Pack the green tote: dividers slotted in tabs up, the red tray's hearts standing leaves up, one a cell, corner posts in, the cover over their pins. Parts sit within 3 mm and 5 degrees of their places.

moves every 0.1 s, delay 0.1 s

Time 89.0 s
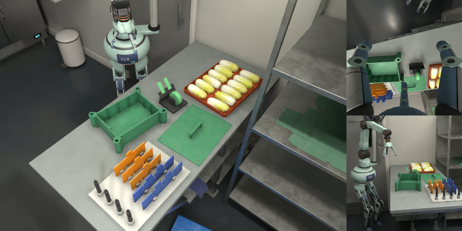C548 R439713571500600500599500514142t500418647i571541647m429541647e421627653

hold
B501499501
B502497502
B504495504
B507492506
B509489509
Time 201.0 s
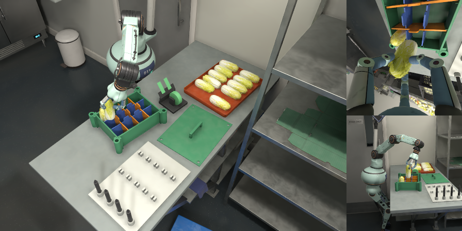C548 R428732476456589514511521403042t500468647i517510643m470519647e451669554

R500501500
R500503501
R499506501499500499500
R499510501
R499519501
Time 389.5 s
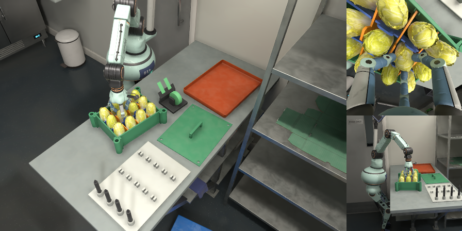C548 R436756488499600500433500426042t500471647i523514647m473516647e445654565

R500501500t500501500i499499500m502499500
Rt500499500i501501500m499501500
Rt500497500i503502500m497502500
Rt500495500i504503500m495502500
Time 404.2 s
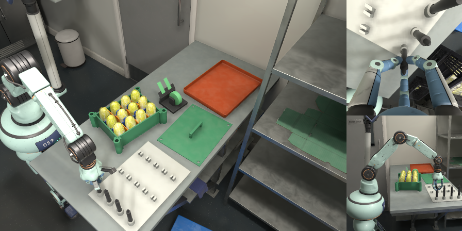C548 R421760389500600500440500420011t500487646i511506646m487508646e368651440

R501468507i481490488
R503463516499500499500
R505463525499500499500
R507467535499499499500
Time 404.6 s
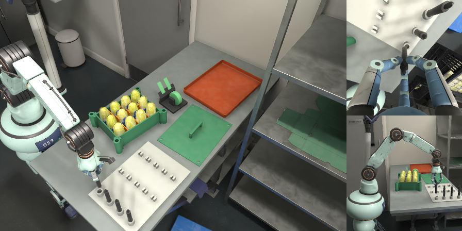C548 R422749393501600499439500421011t500487646i511506646m487508646e364645445

R507473541500498499500
R508477544501497500500
R509480546501496500500
R509483546501495500500
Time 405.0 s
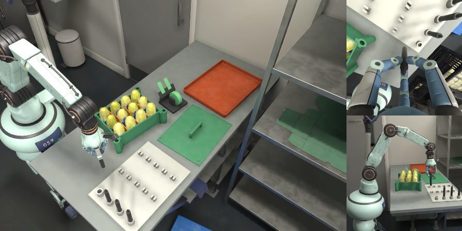C548 R425735412502600498442500419011t500487646i511506646m487508646e358637456

R509484547501495500500
R510486548502495500500
R510487548502494501500
R510488548501494501500
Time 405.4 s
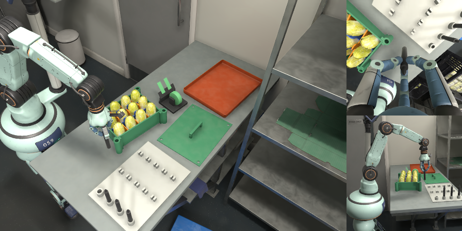C548 R429729430503600499447500415011t500487646i511506646m487508646e354633465

R509489548501494500500
R509490549502493500500
R510491550502493500500
R510492549501493500500
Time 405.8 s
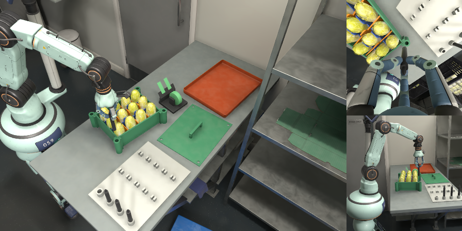C548 R433724454502600500457501410011t500487646i511506646m487508646e352632471

R510492551501493500500
R510493550501493500500
R510494551501493501500
R510495549501494501500
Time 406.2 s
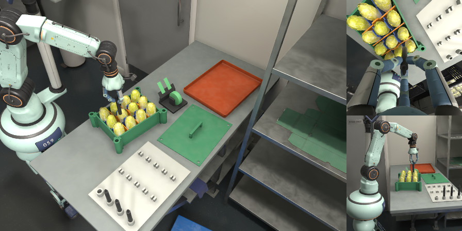C548 R437721473502600500466501406011t500487646i511506646m487508646e353631475

R510495550501494500500
R509496550501494500500
R510496551501494500500
R510498551501494500500i481491488
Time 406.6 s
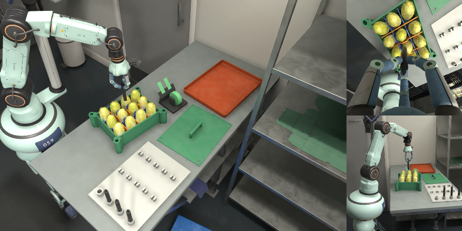C548 R441719494501600501475501403011t500487646i511506646m487508646e358633481

R510499550501495499500
R510500549501496499500
R509501549501496500500
R509504549500496500500
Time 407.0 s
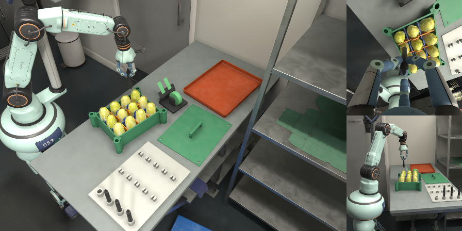C548 R445718516501600501482501402011t500487646i511506646m487508646e364636488

R510507547500497500500
R508514540500498500500
R506520531500499501500
R504523519
